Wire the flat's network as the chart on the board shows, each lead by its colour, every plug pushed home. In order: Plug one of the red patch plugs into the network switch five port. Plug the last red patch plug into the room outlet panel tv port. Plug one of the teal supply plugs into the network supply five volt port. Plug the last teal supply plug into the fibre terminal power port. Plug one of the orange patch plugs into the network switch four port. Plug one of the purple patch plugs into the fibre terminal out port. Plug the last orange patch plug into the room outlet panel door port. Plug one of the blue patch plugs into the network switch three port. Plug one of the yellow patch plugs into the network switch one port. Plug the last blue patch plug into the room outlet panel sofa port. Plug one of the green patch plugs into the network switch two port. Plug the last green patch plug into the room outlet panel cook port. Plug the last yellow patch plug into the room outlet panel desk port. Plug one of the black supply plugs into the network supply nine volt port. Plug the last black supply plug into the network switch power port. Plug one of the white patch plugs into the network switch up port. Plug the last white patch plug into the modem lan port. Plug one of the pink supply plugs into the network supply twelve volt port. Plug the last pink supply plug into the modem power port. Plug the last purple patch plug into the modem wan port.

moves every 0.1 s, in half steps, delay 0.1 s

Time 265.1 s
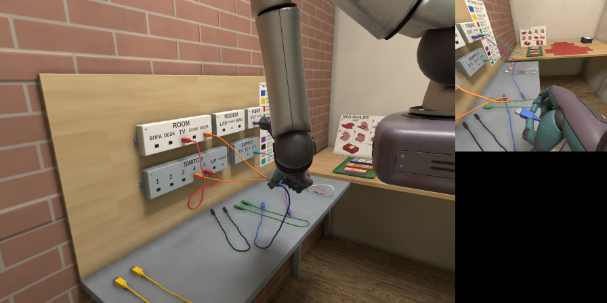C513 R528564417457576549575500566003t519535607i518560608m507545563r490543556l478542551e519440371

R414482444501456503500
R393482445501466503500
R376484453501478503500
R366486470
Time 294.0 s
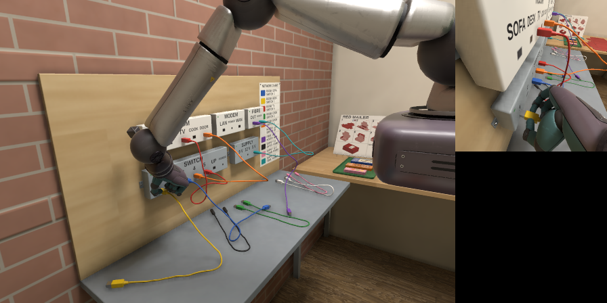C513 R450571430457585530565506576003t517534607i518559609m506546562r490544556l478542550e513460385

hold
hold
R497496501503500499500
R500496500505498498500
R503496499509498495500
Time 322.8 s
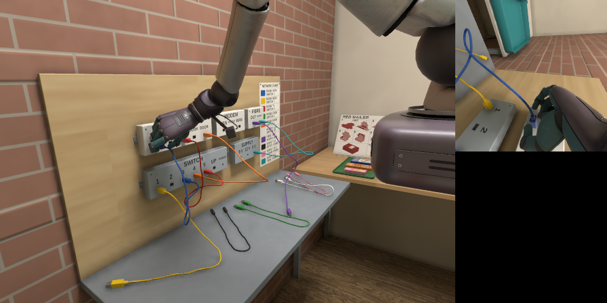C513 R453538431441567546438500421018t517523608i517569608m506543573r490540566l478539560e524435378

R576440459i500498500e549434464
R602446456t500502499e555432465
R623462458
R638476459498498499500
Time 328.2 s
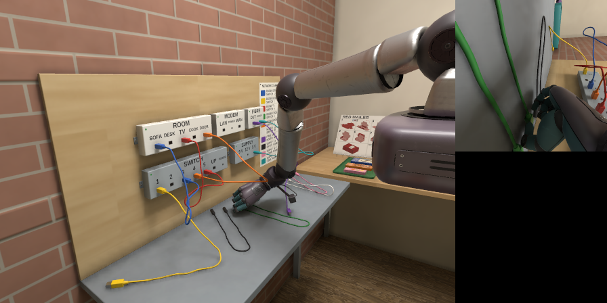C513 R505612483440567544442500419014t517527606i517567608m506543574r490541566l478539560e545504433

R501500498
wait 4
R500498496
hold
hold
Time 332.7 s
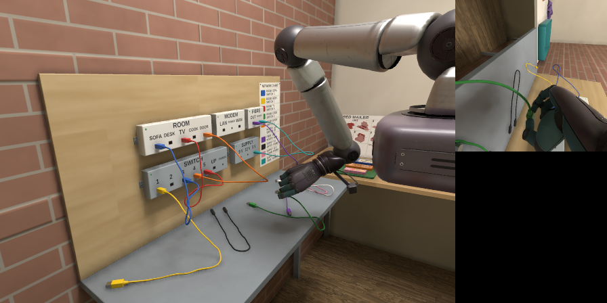C513 R540580445440561552434500425003t518534606i518560609m506545563r490542556l478541551e542470431

R440422395
R415430405e448414416
R397442420
R378454436
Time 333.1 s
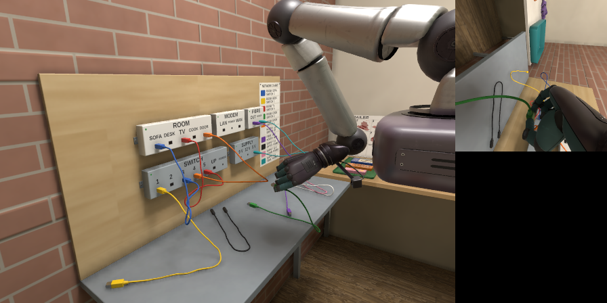C513 R530568429440560554433500426003t518534606i518560609m506545563r490542556l478541551e535456419

R368464451
R362472463
R358478475
R359484489
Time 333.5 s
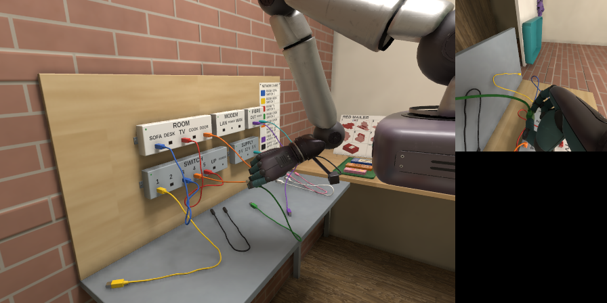C513 R510563422440560554433500426003t518534606i518560609m506545563r490542556l478541551e529446405

R365488503
R378492516
R394494526
R411496532
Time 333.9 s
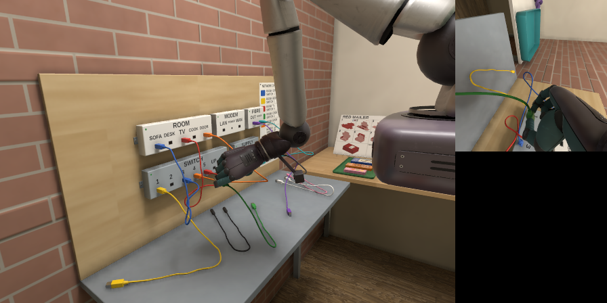C513 R489562422440560554433500426003t518534606i518560609m506545563r490542556l478541551e527443398

R423500534
R434502534
R441502534
R447502534
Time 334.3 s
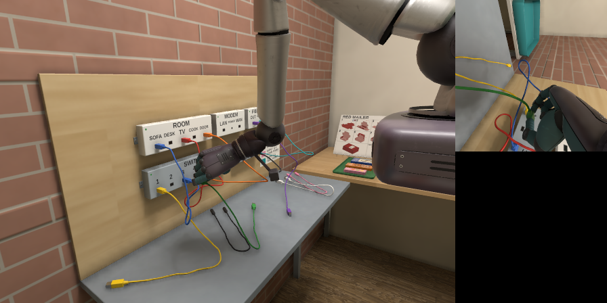C513 R476562428440560553433500426003t518534606i518560609m506545563r490542556l478541551e526444398

R450504533
R454508531
R455514527
R462520524
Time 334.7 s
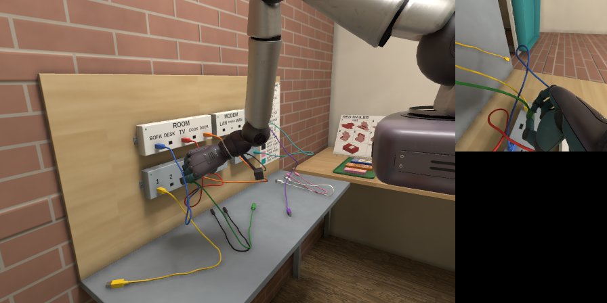C513 R468563433440560554433500426003t518534606i518560609m506545563r490542556l478541551e524447399

R466526519
R472530517
R476532513
R479530512t503526481i506473479
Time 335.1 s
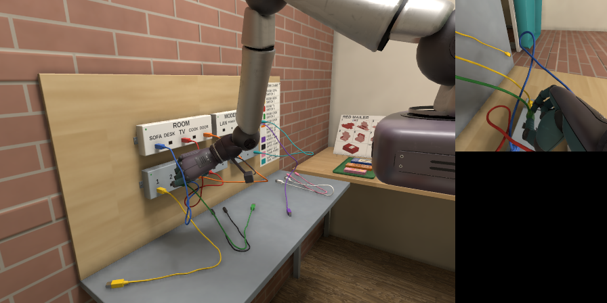C513 R462567436440560554433500426003t518534606i518560609m506545563r490542556l478541551e522452400

R485524508
R493516505
hold
hold
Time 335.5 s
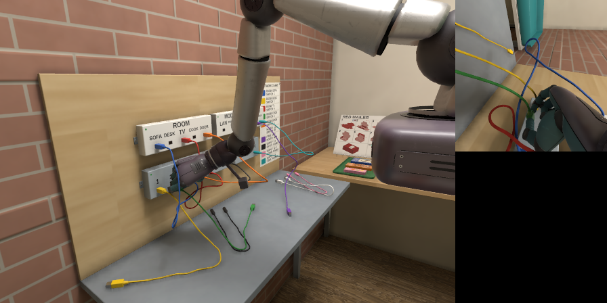C513 R459571437440560554433500426003t518534606i518560609m506545563r490542556l478541551e521456401

hold
hold
hold
hold
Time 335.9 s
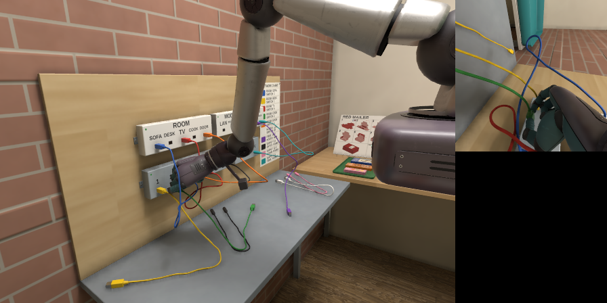C513 R459571437440560554433500426003t518535606i518560609m506545563r490542556l478541551e521456401

R504498502
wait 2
R499496511502498501500
R497494521505496503500
R494494522
R494496517
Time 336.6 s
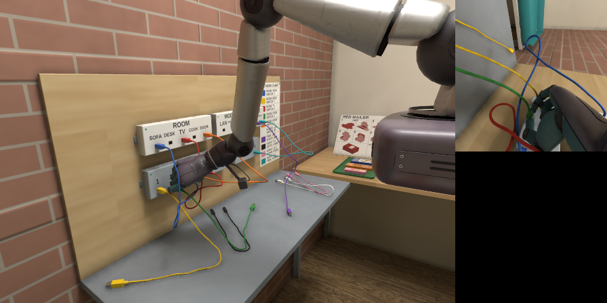C513 R459571439439559554434501425003t518535606i518560609m506545563r490542556l478541551e521457402

R493498510504498500500
R494500504506500496500
R490500502506500492500
R488502501505496489500
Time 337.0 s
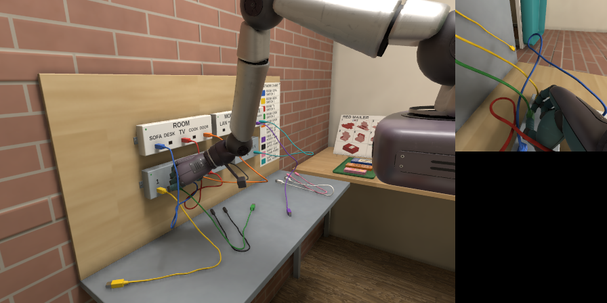C513 R458571440439558555435503424003t519535606i518560609m506545563r490542556l478541551e521457401

R490500502497490487500
R497496505491482487500
R500494509486480488500
R503492513484482492500
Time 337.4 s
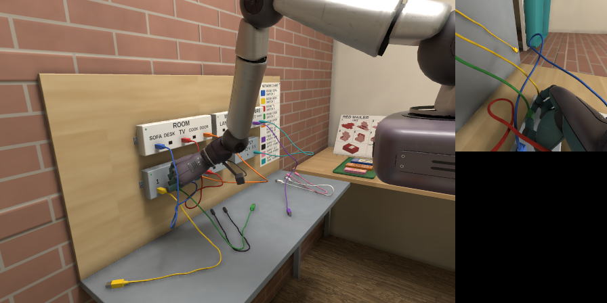C513 R457571440440562550439506421003t520535606i518560609m506545563r490542556l478541551e521456402

hold
R501494507492494498500
hold
hold
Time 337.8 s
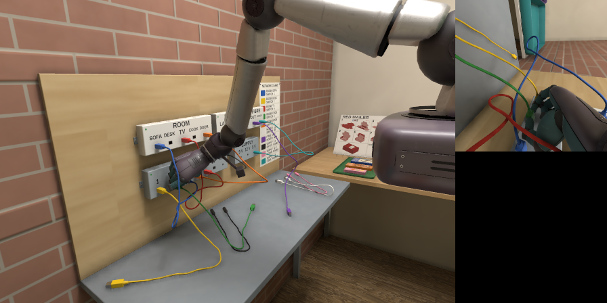C513 R457570441439567543444502417003t519535606i518560609m506545563r490542556l478541551e522457404

hold
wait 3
R498496508498500499500
R496496509497500496500
R492496512
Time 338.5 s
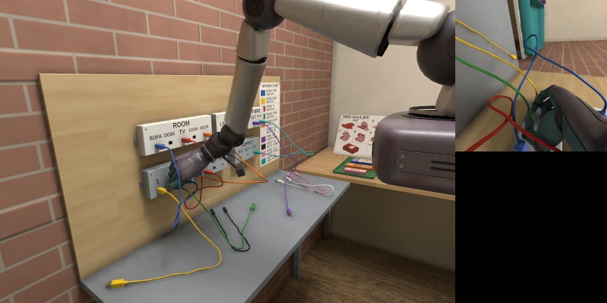C513 R457570441439568542445502417003t519535606i518560609m506545563r490542556l478541551e522457404

R489496513
R492498512
hold
hold
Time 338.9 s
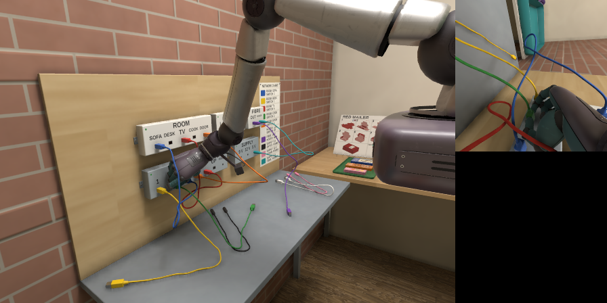C513 R457570441440569541445502417003t520535606i518560609m506545563r490542556l478541551e522457404

hold
R502496505
R508496502
R510496503
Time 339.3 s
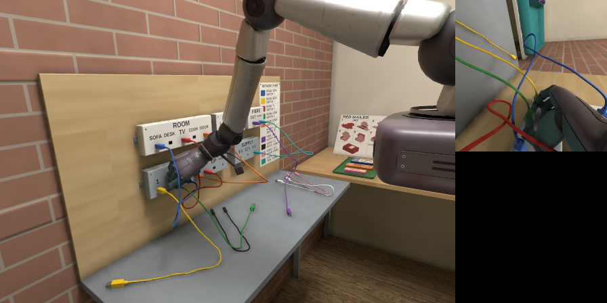C513 R457570441440569542445502417003t519535606i518560609m506545563r490542556l478541551e522457404

hold
hold
hold
hold
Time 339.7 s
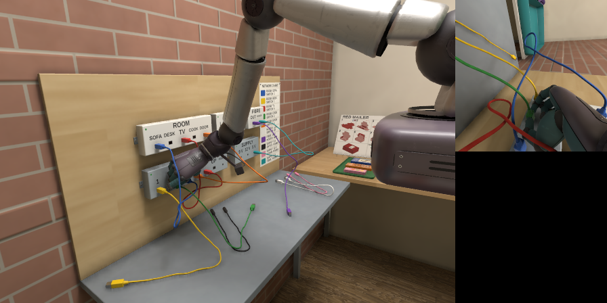C513 R457570441440569541445502417003t519535606i518560609m506545563r490542556l478541551e522456404

R500498504
R494500508
R493500510
hold
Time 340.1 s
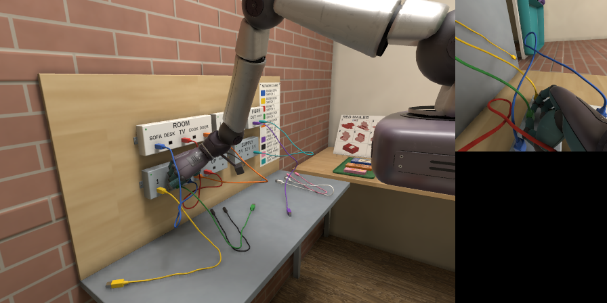C513 R457570441440569541445502417003t519535606i518560609m506545563r490542556l478541551e522457404

hold
hold
hold
R499498506t501514492i503484491
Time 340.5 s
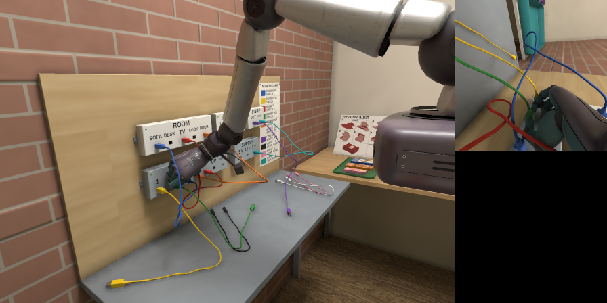C513 R457570441440569541445502417003t519535606i518560609m506545563r490542556l478541551e522457404

R500498504t500500501i500499500
R503498504t500498500i500502500
R505498503t500496500i500504500
R507500499499502502500t499491501i499508499m500499503r500499502l500499501
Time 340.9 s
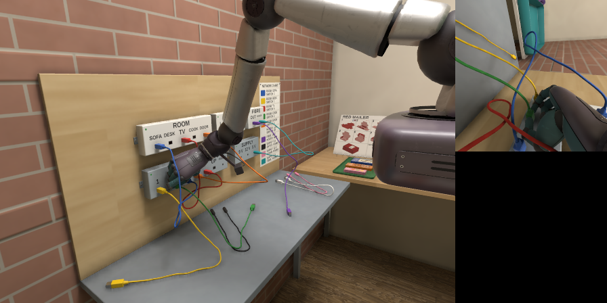C513 R456570441440569542444502417004t520534606i518562609m506545563r490542556l478541551e522457404

R513500497499504502500t498489502i499507499m500499506r500497503l501497503
R519502494499506502500t497489502i499504499r500498506l501498505
R526502488499508502500t497489501m500500506
R532502485500510504500t499488501m500500505r500500503
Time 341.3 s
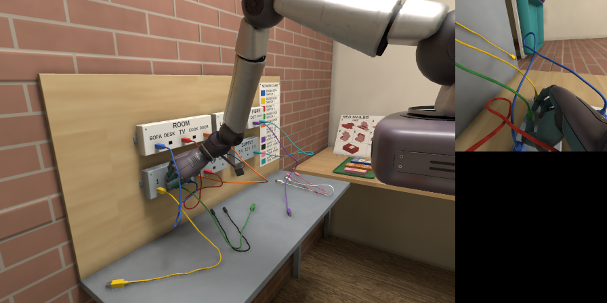C513 R457570440441568543442501418011t516530606i517567607m506544569r490540562l479539556e523455403

R535504484500510504500m500499505r500500502l500500502
Rt502494500i500499500r500500502
R513500491t501503499r500500502l500500502
Rt501506500r500500502
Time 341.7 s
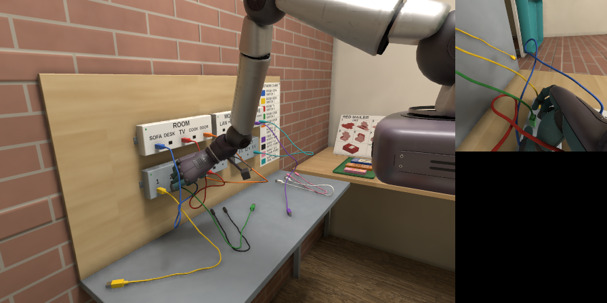C513 R462571439441567546439501421019t516521606i517568607m506543574r490540564l478539558e523454403

Rt501506500r500500502l501500502
Rt501504500
Rl500500501
Rt500503500i500495500
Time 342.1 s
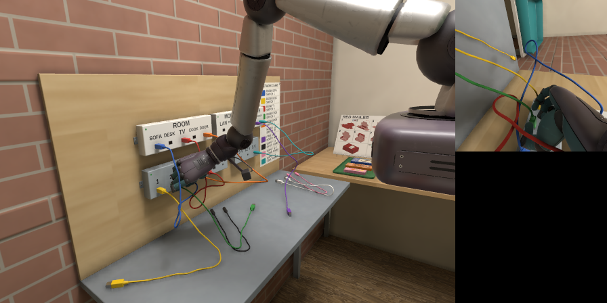C513 R462571438441567546439500421013t518527606i517567607m506543574r490540566l479539560e523454403

R500500500t500503500
R498500499t500503500i501495500
Rt500503500i501495500
Ri501495500
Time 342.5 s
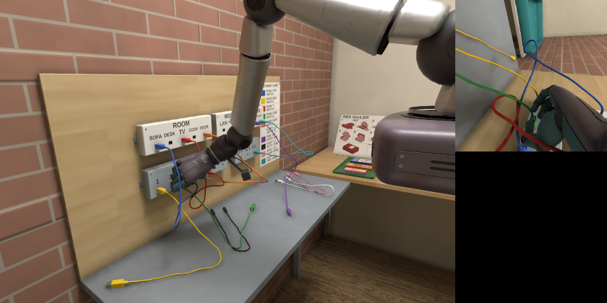C513 R461571438441567546439500421006t518531606i518561608m506543574r490540566l478539560e523454403

Rt500502500i500495500
Rt500503500i500495500
R502500501t500503500i500495500
R499500502t500504500i501495500
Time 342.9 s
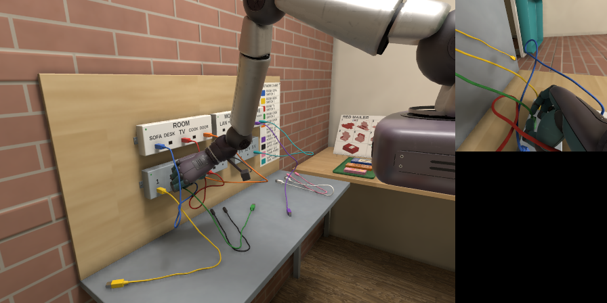C513 R461571438441567546439500421000t517534606i519555608m506543574r490540566l478539560e523454403

Ri501495499
R501498503t500503500i500499500
Rt500501499i500497498
Rt501508495i502491494m500500498r500501498l501501498
Rt502514491i503485490m500500497r500500497
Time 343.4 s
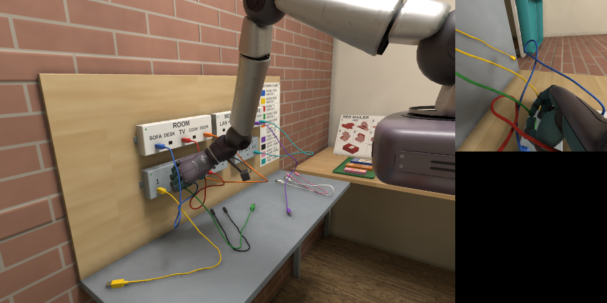C513 R461571438441567546439500421000t518536606i519553608m506543574r490540566l478539560e523455403

Rt502516491i504484489m500500497l501500497
Rt502513493i503487492m500500497r500500497l500500497
Rt501509496i502491495m500500497r500500497
R498498504t500506498i501493497m500500497r500500497l500500498
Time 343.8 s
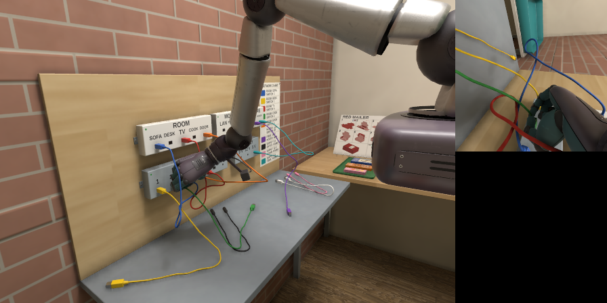C513 R461571438441567546439500421000t519539605i519550607m506543570r491540562l479539556e523455403

R494498508t500503499i501496498r499501498l500501498
R489498513i500496498m500501500r499501499l500501500
R484498514m500501501r500501501l500500501
R478496518t499503500m500500502r500500502
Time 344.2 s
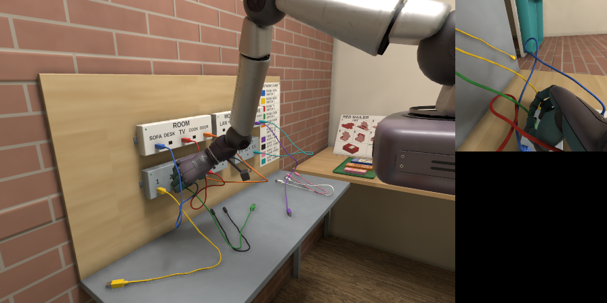C513 R461571438442567546439501421000t519538604i520550607m506544568r490541560l478540554e523455404

R474496521l501499501
R471496523r500500501
R467496526
hold
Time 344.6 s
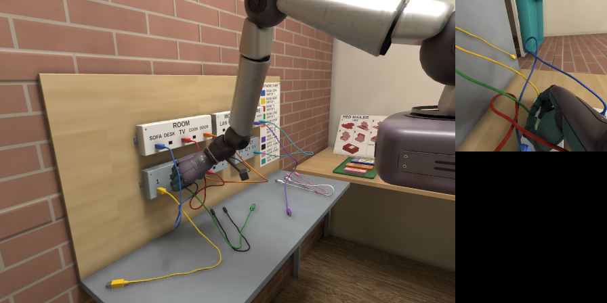C513 R460571439442567546439501421000t520537604i520550605m506543569r490541562l479539556e523456404

Rt499505500i501495499
hold
Rt499506500i501494498m500501499r500500499l500501499
hold
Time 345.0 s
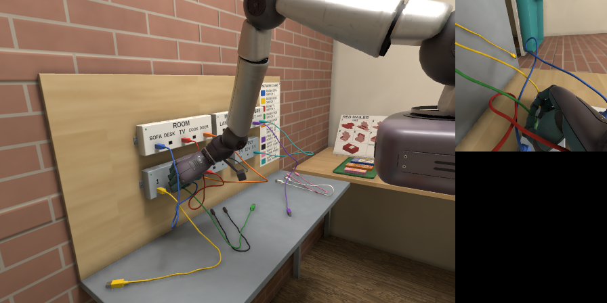C513 R458572440442567545439501421000t520538603i521551605m506543569r490541562l479539556e522457404

Rt499507500i500492498r500501499
R483494516t498506500m500500499
R492494507t497500502i499496498m500500501r500500501l500500501
R500494504500500500500t497492504i499509500m500499503r500500502l500499503
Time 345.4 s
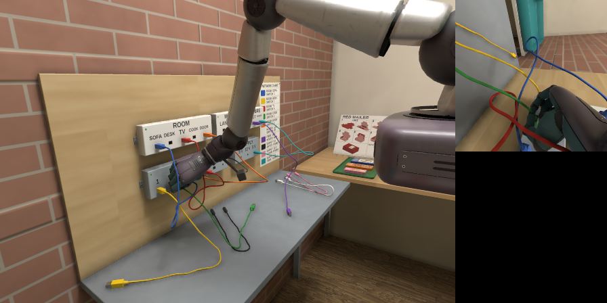C513 R459572440442567545439501421000t520540602i519551607m506544568r490541561l479540555e522457404

R501494503t497486504i498517501m500499504l500499504
R502496501t497485504i497517501m500499504r500500502l501499503
Ri497517502m500500502r500500502l500500502
R508494502t498491501i499507500m500501502l500500501
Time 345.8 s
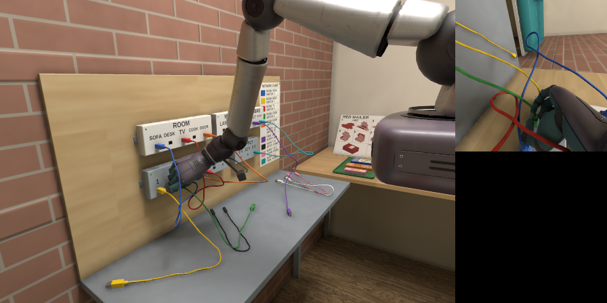C513 R458572440441567545439501421010t519530605i517567607m506543573r490541563l479539559e522456404

R519486494t497492502i499503501r500500502
R532474485t497491502
R553456470t497492502i500499501r500499501
R572442453t499497501i500498500
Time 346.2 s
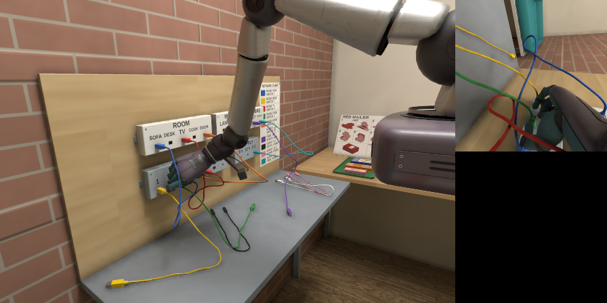C513 R461570439442567546439501421020t516522607i517571608m506544574r490541565l478539560e524452403

R593446438t500503500
R609458431t501504499
R623472431
R631482433
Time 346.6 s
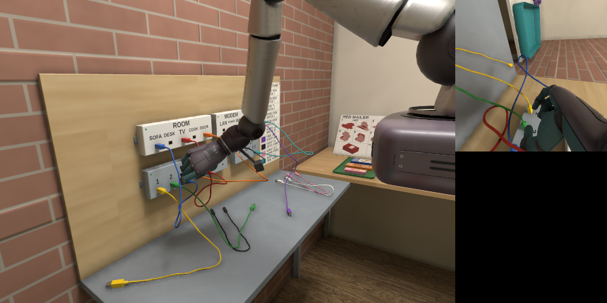C513 R475562430442567546439501421018t516524607i517569608m506544574r490540566l478539560e528441399

R638490445e521476503
R642496456500502500500
R645500473500508500500
R646504485500516500500
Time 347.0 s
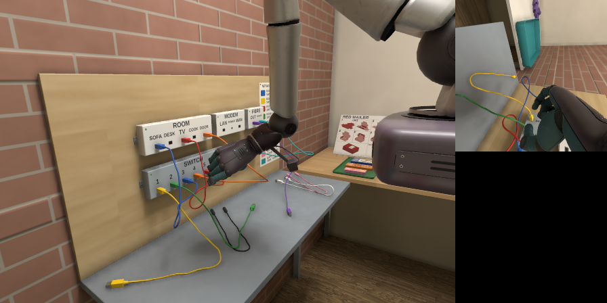C513 R496560421442567546439501421017t517524606i517569608m506544574r490540566l478539560e532438401

R645508495500528500500
R643510503500538500500
R638516514500546500500
R631520529500550500500
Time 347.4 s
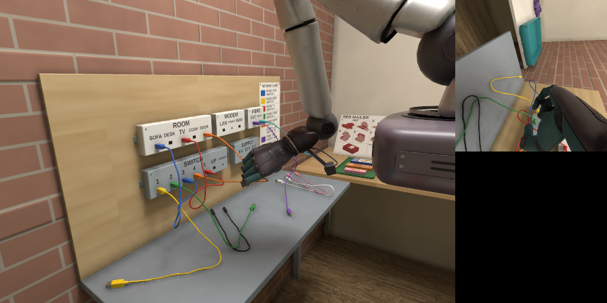C513 R518562421449567554428501431017t517524606i517569608m506544574r490540566l478539560e535442410

R619532547500552500500
R603540566500552500500
R580552586500550500500
R560558601500550500500
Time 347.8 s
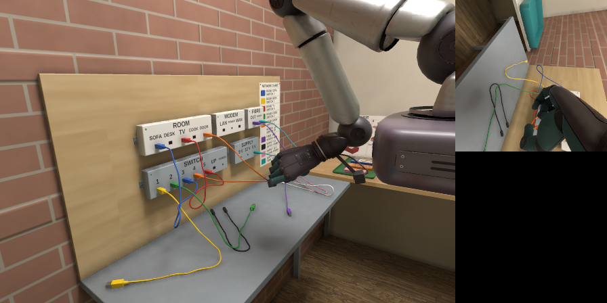C513 R536567429465567565412500453017t517524606i517569608m506544574r490540566l478539560e541453423

R542564610500550500500
R529564614500552500500
R518566618502552501500
R508566620502552501500
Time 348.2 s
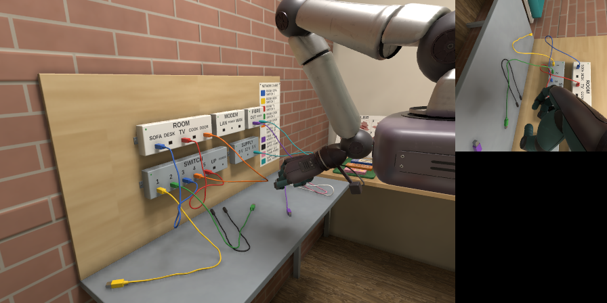C513 R544577446484567572402500478017t517524606i517569608m506544574r490540566l478539560e545460430

R495564620500552500500
R478562618500550500500
R452556612500548500500
R431550604500546500500
